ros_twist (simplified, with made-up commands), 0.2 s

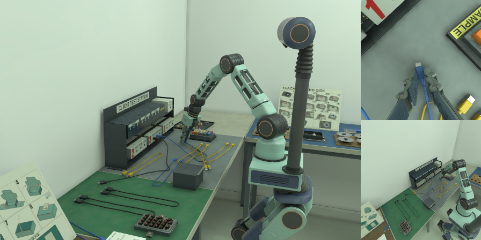R 555 -326 837, 33 -18 -93, -49 -87 0, 15. Base. Camera -80 1624 1536, 31 -91 -27, -95 -33 2

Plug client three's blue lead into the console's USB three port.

twist: {linear: {x: 0.051, y: 0.121, z: 0.177}, angular: {x: 0.00, y: -0.01, z: 0.35}}
gripper: {position: 0.000}
cmd_vel: {linear: {x: 0.000, y: 0.000}, angular: {z: 0.00}}
